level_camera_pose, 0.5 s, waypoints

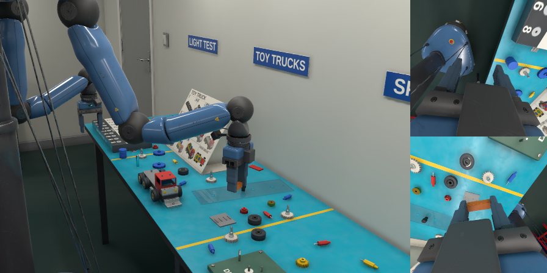R 98 505 1108, 0 100 -1, -56 -1 -83, 45. L -482 525 1711, 0 100 0, 89 0 45, 65. Base. Camera 668, 0 31 95, 100 -1 0
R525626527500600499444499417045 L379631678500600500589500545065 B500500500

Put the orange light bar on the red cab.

R525626527500600500444499417035 L380631677500600500589500545065 B541541472
